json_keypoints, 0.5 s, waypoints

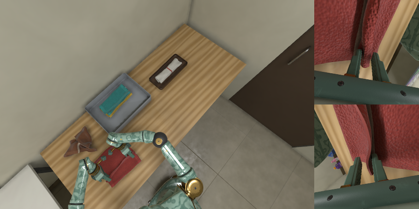R 552 -94 35, -61 1 -79, 79 -2 -61, 22. L 553 116 39, -62 -1 -78, -78 -4 62, 22. Base. Camera 388 -218 1180, 25 -22 -94, -71 -70 -2
{"right": {"points": [625.9, -94.8, 129.5, 535.5, -93.7, 47.7, 568.7, -94.5, 21.9]}, "left": {"points": [627.7, 117.2, 132.8, 536.8, 115.1, 51.8, 569.4, 117.0, 25.9]}, "base": [0.0, 0.0, 0.000]}

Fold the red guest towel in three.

{"right": {"points": [641.6, -95.5, 134.2, 556.3, -94.2, 47.2, 590.9, -94.9, 23.4]}, "left": {"points": [643.2, 117.3, 138.2, 557.4, 115.2, 51.9, 591.5, 117.1, 28.0]}, "base": [-0.2, 0.7, 0.000]}
